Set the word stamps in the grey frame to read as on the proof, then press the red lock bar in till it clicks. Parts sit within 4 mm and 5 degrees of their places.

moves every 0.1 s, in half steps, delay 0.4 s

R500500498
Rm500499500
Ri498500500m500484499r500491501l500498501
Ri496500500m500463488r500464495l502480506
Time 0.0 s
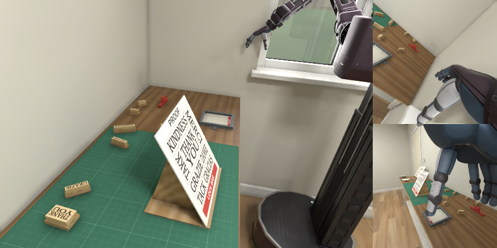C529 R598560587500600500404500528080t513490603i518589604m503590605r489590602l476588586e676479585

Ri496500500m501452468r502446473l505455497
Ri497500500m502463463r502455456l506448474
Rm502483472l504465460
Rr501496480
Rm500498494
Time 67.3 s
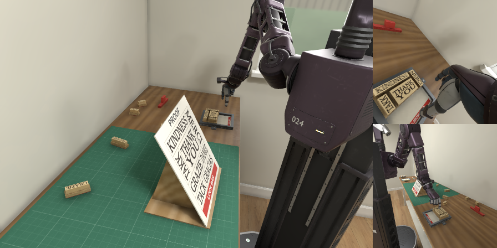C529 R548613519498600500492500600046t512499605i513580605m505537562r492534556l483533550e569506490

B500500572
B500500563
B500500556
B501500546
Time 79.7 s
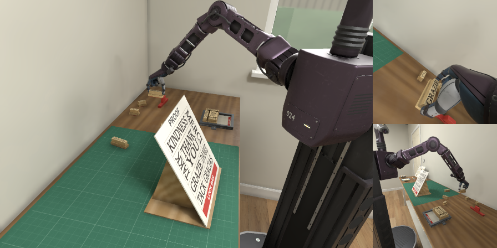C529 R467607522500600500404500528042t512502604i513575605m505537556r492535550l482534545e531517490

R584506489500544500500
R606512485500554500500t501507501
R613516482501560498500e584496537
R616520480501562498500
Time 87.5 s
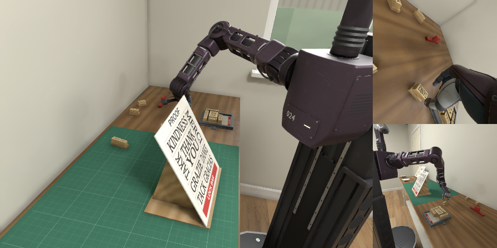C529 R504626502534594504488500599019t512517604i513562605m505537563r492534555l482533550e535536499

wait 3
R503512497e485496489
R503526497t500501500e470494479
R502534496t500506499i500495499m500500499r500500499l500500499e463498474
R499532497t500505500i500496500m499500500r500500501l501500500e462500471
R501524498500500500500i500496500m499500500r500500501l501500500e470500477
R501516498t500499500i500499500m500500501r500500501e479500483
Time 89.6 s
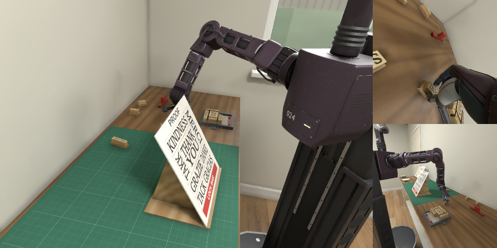C529 R504634502534594504488500599005t513527605i513554605m505536562r492534555l482533550e525535492

Rm500500497l500500498
Ri500495499m500500497r500500498
Rr500501498l500500498
hold
Rt500506499i501494499m500500498l500501499
R501496498
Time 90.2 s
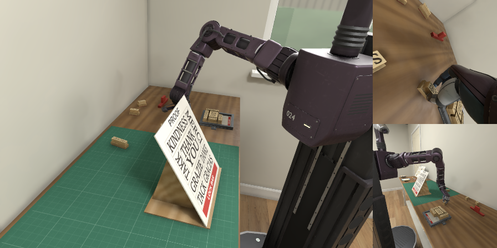C529 R504634502534594504488500599004t513527604i513552605m505537559r492534552l482533547e525535492

R501490498
R501480498e503484499
R501468498e500470494
R504454500500504500500e505456493
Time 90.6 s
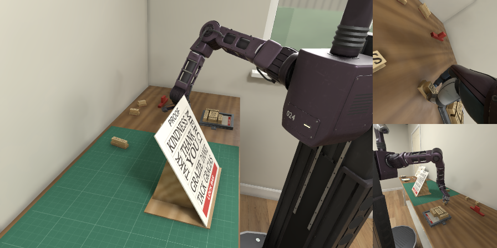C529 R504634502534594504488500599004t513527604i513553605m505537556r492534550l482533546e525535492

R514438503500512500500e509440489
R528442511500528500500e514444493
R543460522501546498500e520468504
R560484529501562498500e518488509
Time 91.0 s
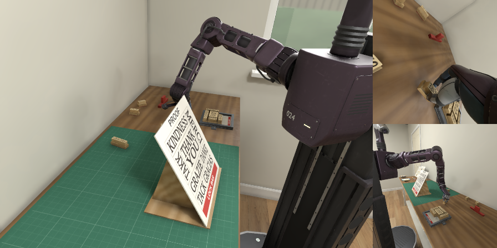C529 R504630502534594504488500599004t513527605i513553606m505537556r492534550l482534546e526532491

R568494534501574498500e517494511
R572494536501578498500e524496516
R574494537501580498500e532504526
R575496537501582498500e538508529
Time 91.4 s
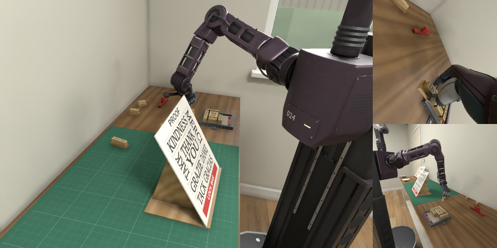C529 R510620505534594496510500599004t513527605i513553606m505537556r492534550l482534546e528522491

R574498537500580500500
R576500536500580500500
R575500533501578498500
R575502533501578498500
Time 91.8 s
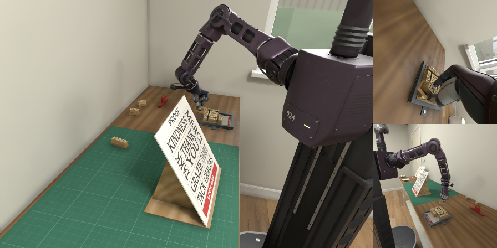C529 R524620512527594479559500581004t513527605i513553606m505537556r492534550l482534546e534521494

R575504533501578498500
R570506531501572498500
R561508525501564498500
R546514519500550500500
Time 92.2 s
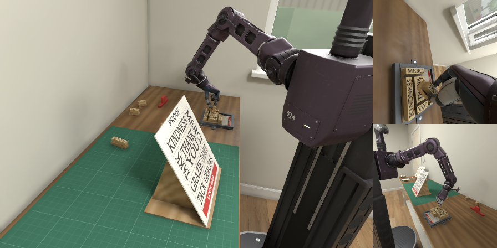C529 R538620519513594468593500537004t513527605i513553606m505537556r492534550l482534546e541522499

R531518513500534500500
R517518505500518500500
hold
hold
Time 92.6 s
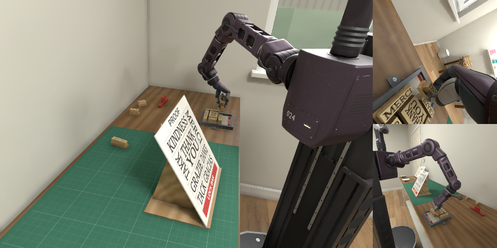C529 R551621525497594466600500491004t513528605i513553606m505537556r492534550l482534546e546526503

hold
hold
hold
R500510494502500496500
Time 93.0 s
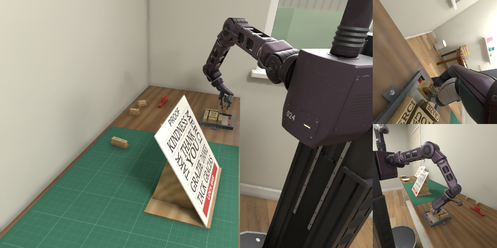C529 R554624526493594466598500479004t513528605i513553606m505537556r492534550l482534546e548530504

R501518492504500495500
R501524492504500495500
R500520496
R499518497
R499514497
R502514496
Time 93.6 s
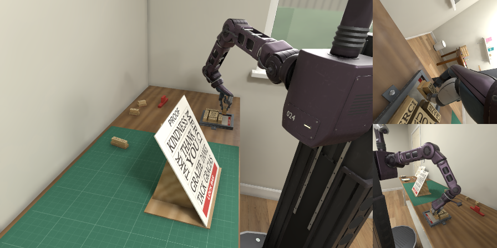C529 R554626526494594467598499479004t513528605i513553606m505537556r492534550l482534546e548532505

R501512498
R501510498500500500500
R499506497
hold
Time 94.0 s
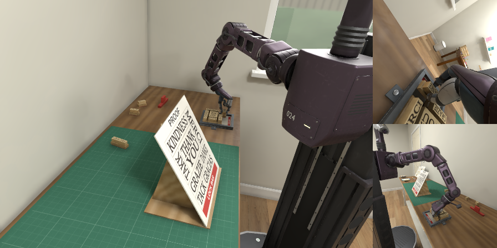C529 R554630525495595468598498479004t513528605i513553606m505537556r492534550l482534546e548535505

R499500497
hold
hold
Rt500503499i500497499
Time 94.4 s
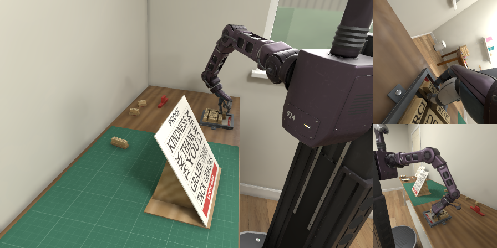C529 R554632525495595468598498479004t513528605i513553606m505537556r492534550l482534546e548537506

Rt501500500i500499500
Rt500498500i500502500
Rt500496500i500504500
hold
Rt500497500i500502500m500500501r500500501
Rm500500502r500500502l500499502
Ri500499500r500500503
Rm500500502l501499502
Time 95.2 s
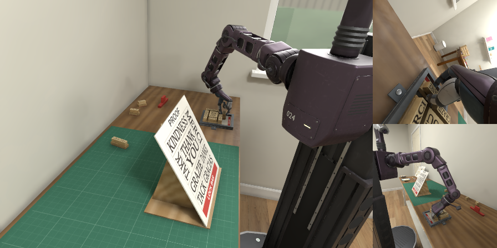C529 R554632525495595468598498479008t513525605i513555606m505537556r492534550l482534546e548537506

R501498498m500500502l501499502
R501494498r500500502l500500501
R501488498m500500502l500500501
R502480496m500500502l500500501
R503470497r500499501
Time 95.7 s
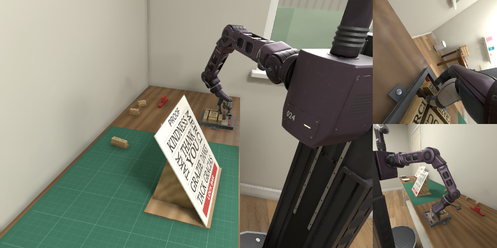C529 R554632525495595468598498479011t513523605i513556606m505536558r492534553l482533548e548537506

R513470495m500500502l500500501
R530484491m500500502
R543496490
R549502490
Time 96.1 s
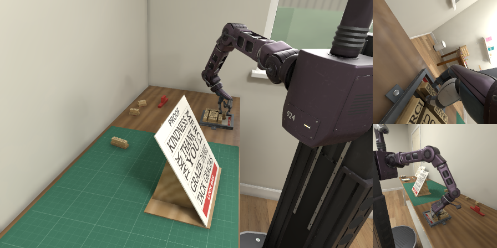C529 R554630525495595468598498479011t513523605i513556606m505536560r492534555l482532549e548535505

R539508490
R520522493
R504528495
R496524500
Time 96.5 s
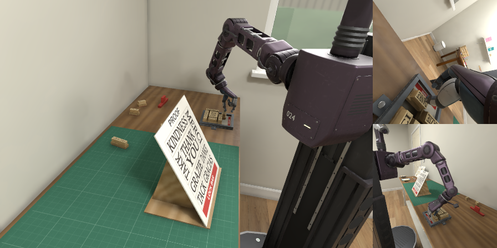C529 R560627524495595468598498479010t513523605i513556606m505536562r492533555l482533550e548530504

R491514501
R487504501
R483500499
R482500501
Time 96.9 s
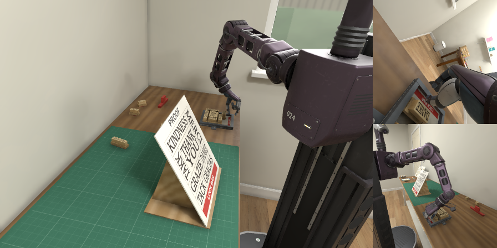C529 R564631523495595468598498479010t513523605i513556606m505536562r492533555l482533550e549532505

R483500499
R487500499
R489498500
hold
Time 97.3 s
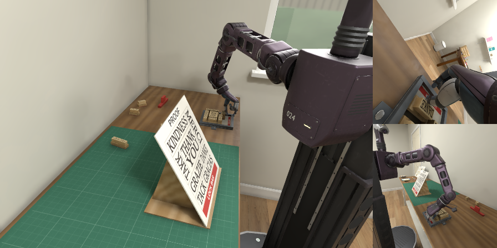C529 R562632524495595468598498479010t513523605i513556606m505536562r492533555l482533550e549535505

hold
hold
R508498497
R513494495
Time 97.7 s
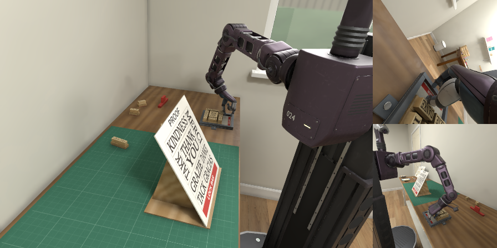C529 R559633524495595468598498479010t512523605i513556606m505536562r492533555l482533550e549535506

R513478495
R504460495500502500500t500495500i499505500
R491458490500510500500t500483500i500517500
R477468482500520500500t500472500i500528500
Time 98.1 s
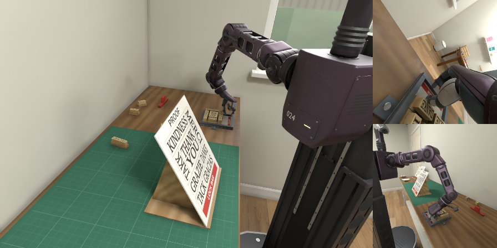C529 R560633524495595468598498479010t513523605i513556606m505536562r492533555l482533550e549535506

R452480470500538500500t500475499i500524499
R429486456500556500500t500484499
R411488444500572500500i500504499
R402488438497578501500
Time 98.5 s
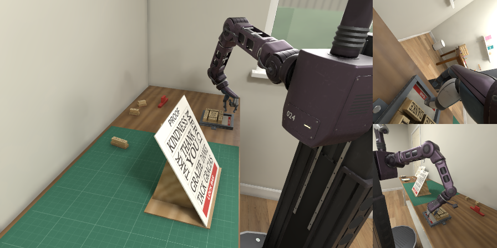C529 R560626523494595468597498475024t513514605i513566606m505536562r492533555l482533550e548530504

R398488437497582501500
R397490434499584502500
R399492435499584502500
R395492433499584502500
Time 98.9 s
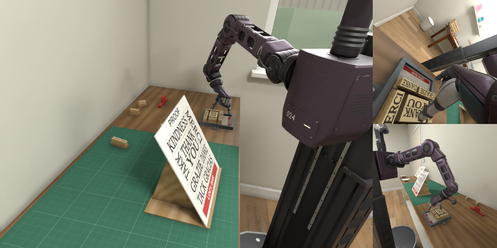C529 R546624515482595474580498440054t512493604i513583606m505536562r492533555l482533550e548527504

R395494433499584502500
R395494433500584500500
R397496434500584500500e502488496
R395496433501584503500
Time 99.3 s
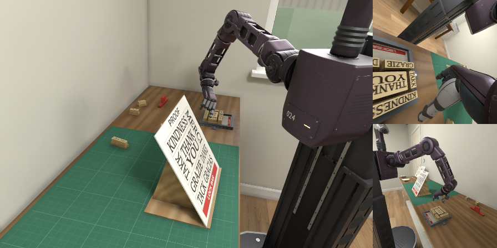C529 R525622503470595487536498407055t512493604i513586605m505536562r492533555l482533550e549524503

R395500435501584503500
R396500436502582501500
R412502445500570500500
R429500452501556498500e520594525
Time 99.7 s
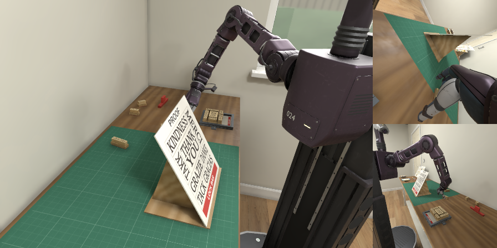C529 R505621491468595505481499402055t512493604i513586605m505536562r492533555l482533550e549521502

R433500453500550500500e497588514
R419502450502560501500
R402502443504572502500
R391506438504580502500
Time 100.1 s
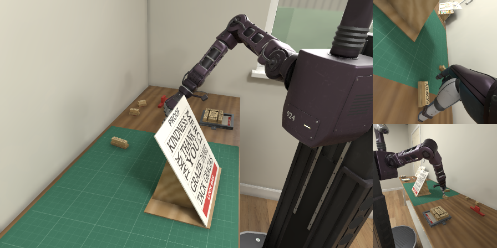C529 R486622481474594521435499424055t512493604i513586605m505536562r492533555l482533550e553529506

R389506437504582502500
R390508436502582501500
R392508436502582501500
R403508441502576501500
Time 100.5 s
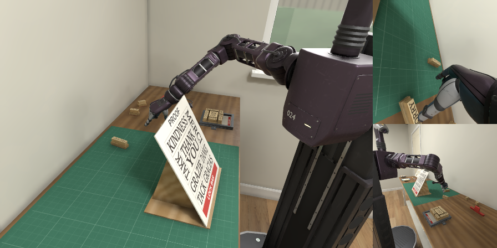C529 R470622472486594530409500458055t512493604i513586605m505536562r492533555l482533550e547547506

R418510447503566499500e404522374
R441510461503550499500e423490397
R458504476504532502500e448480427
R479502487503518503500e472492456
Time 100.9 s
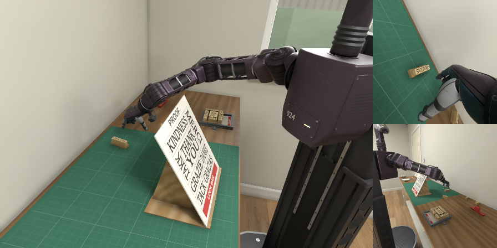C529 R449624460504594533401501512055t512493604i513586605m505536562r492533555l482533550e525568489

hold
hold
hold
hold
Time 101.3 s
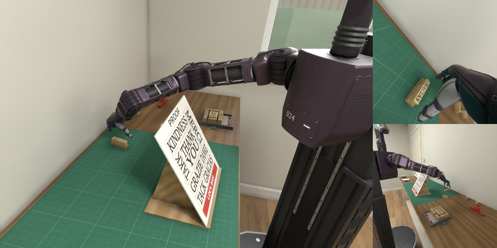C529 R438626454515594531409501542055t512493604i513586605m505536562r492533555l482533550e510569468

R503512499
R504524502t500502500i500499500e497498497
R504534502t500506502i500494502m500500499r500501499l500500499
R502530501500500500500t500505500i500496500m500501500r500501500l501500500
R502526496t500503501i500497501
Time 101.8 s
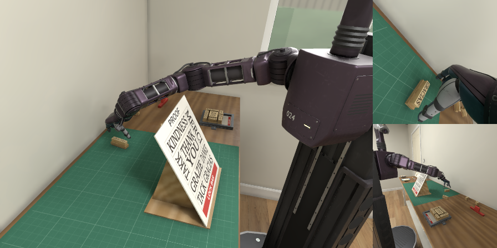C529 R438626453515594531410500543055t512493604i513586605m505536562r492533555l482533550e509569466

R501516498t500504501i500496501m500500498r500500498l500501499
Rt500499500i500499500m500500501r500499500l500500501
R503502499t500504500i500495500m500500499r500500499l500500499
Rt500503500i500497500m500500498r500500498l500500498
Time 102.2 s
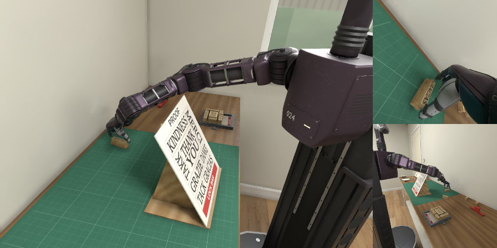C529 R438632454515594531410500543049t513497605i513581606m505536562r492534555l482533549e509570465

R503498499t500500499i500500499m500500501r500500501l500500501
Rt500498499i500500499l500500501
Rt500499500i500501500m500500502
Rt500505500i500496500m500500498r500501498l500500498
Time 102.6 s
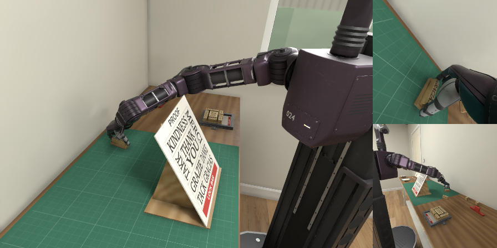C529 R438634453515594531410500543046t513499606i513578606m505537562r492534555l482533550e509571463

Ri500495500r500500497
Rt500502499i500498499m500500501r500500501l500500501
Rt500499500m500500502r500500502
Rt500503501i500497501m500500499r499500500l500501500
Rr500500497l500500498
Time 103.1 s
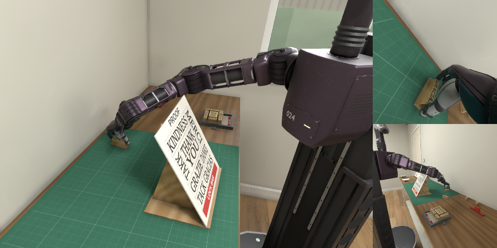C529 R438634453515594531410500543044t513500605i513577606m505537562r492534555l482533549e509571464

Rt500508500i500493500
R503492499m500500497l500500498
R503484499r500500498l501500498
R503472499m500500497
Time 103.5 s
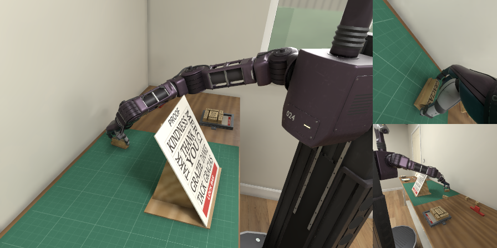C529 R438634453515594531410500543043t513501605i513576605m505537562r492534555l482533550e509571464

R503460499l500501498
R503440499m500500498r499501499e499466519
R502424501e495446522
R513420505500494500500e499430534
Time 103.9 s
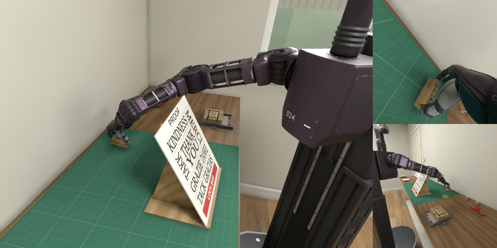C529 R438633454515594531410500543041t513502605i512575605m505537558r492534552l482533547e509571464

R529428514500488500500e512430550
R557450530500478500500e542448582
R581472544501468498500e567466601
R602488557501458498500
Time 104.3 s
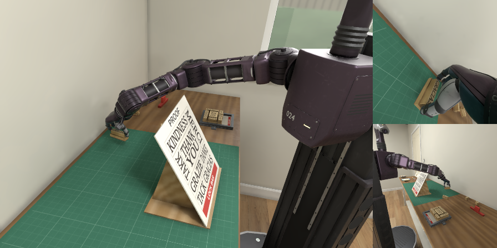C529 R438623453514594531410500543041t513502605i512575605m506537556r491534550l482534545e508564467

R609488562501454498500
R614490564499452497500
R615490562498452499500
R613492561498452499500
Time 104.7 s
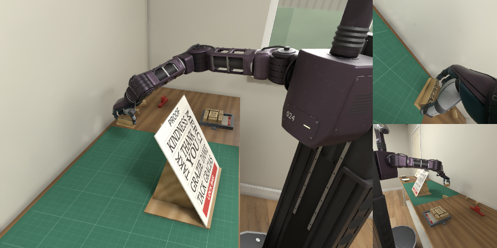C529 R447612459510594533405499530041t513502605i512575605m506537555r491534550l482534545e515554481

R615494562500452500500
R612496563501452498500
R612498563501450498500e656458525
R612498563500450500500
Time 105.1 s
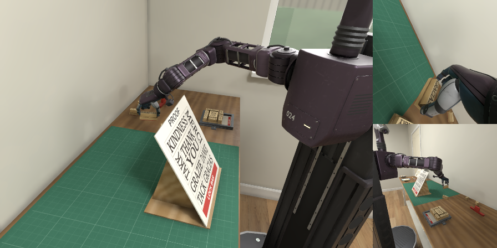C529 R468611471499594534400500499041t513502605i512575605m506537555r491534550l482534545e538550502

R611500561500452500500
R600500556500458500500
R588500553500462500500
R584502554500462500500
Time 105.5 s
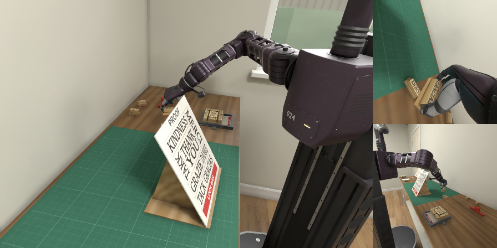C529 R490610483489594533406501467041t513502605i512575605m506537555r491534550l482534545e568542511

R591502559502458501500
R602506561500454500500
R609506562498452499500
R612508563498450499500
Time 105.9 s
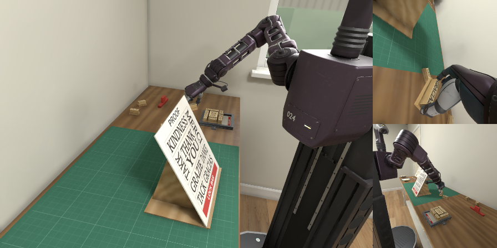C529 R510610494480594527419500441041t513502605i512575605m506537555r491534550l482534545e585524507

R611510563501452498500
R606518558501454498500
R594528551501460498500
R574540541501466498500
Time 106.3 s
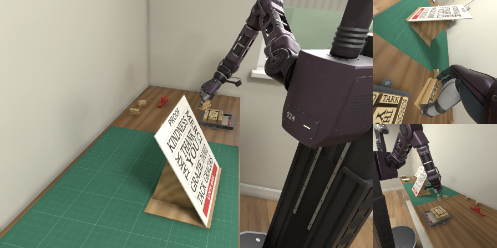C529 R529611506472594521441500420041t513502605i512575605m506537555r491534550l482534545e575508501

R547548528501478498500
R526548515501486498500
R509540504t499506500i501494501r500501499
R503528499
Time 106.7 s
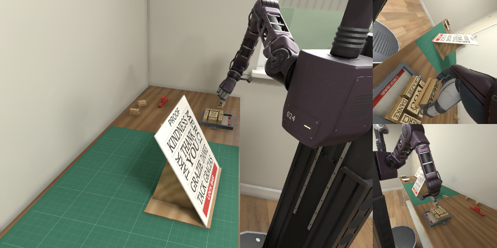C529 R550614518467594511468500405041t513502605i512575605m506537555r491534550l482534545e574514504

hold
R499504497
hold
hold
